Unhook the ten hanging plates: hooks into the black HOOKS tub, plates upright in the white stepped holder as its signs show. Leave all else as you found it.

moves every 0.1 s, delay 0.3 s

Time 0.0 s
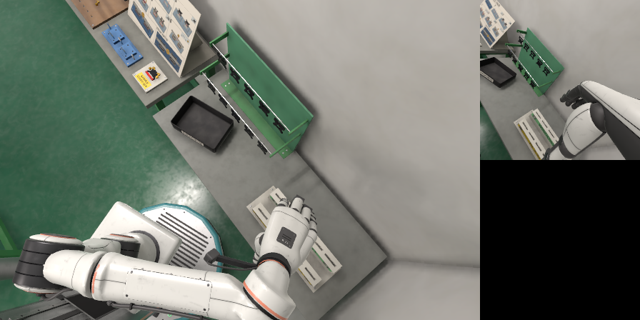C573 R522695261500600501550499586136t521485675i530648677m506649678r482650673l460647646e410652243

hold
Ri499500500m500498500
Ri497500500m500473498r500485502l500497502
Ri494500500m501437479r501441491l502469509
Ri493500499m502423446r502417458l509424494
Rm503446439r503430425l510414454
Rm502478457r502469435l506446436
Rm501495484l501487452
Rm500499491r501500491l499502479
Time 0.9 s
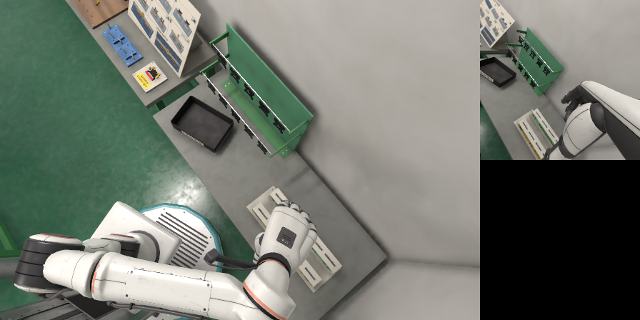C573 R522695261500600500550499586103t521484675i523646677m507572639r484573646l466587649e410652243

Rm500500494r501500497l501500495
R500498500l501500497
R499494500l501500497e500494500
R499488500e500487500
R499482500e500481500
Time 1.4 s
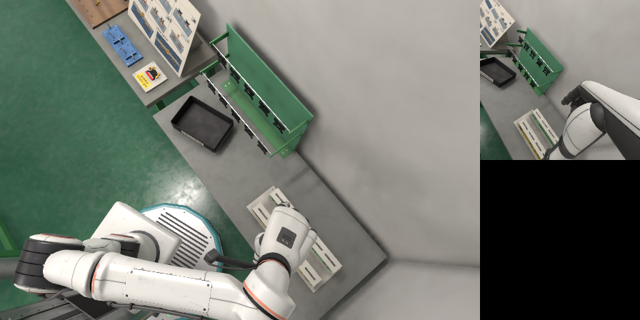C573 R522695261500600500550499586097t521484675i522643678m509562606r486557594l469554588e410652243

R500477500e500479500
R500473500l501501500e501479500
R499474501e501480500
R499479501e500480500
R500480500e500480500
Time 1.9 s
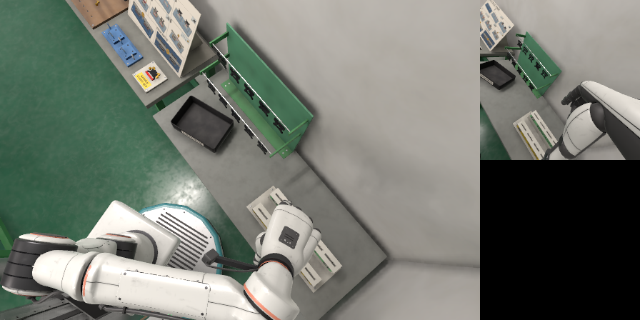C573 R522686261500600500550499586097t521484675i522643678m509562606r486557594l470555585e411645243

R500479500e500480500
R499480500e500480500
R499481501e499480500
R500480500e500480500
R500478500e500479500
